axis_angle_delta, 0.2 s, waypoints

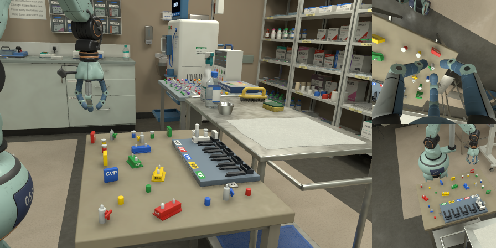R 228 297 131, 0 0 -100, 11 99 0, 29, tips 0 -23 146, 19 11 146, -19 11 146. Base. Camera 262 -757 374, 26 92 -28, 96 -26 4

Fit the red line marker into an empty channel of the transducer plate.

position: -0.1 0.3 -5.0; rotation: 0.04 0.05 1.00 1.3; thumb: 0.0 0.1 -0.1; index: 0.0 0.0 0.0; middle: 0.0 0.0 0.0
base: 0.0 0.0 0.0
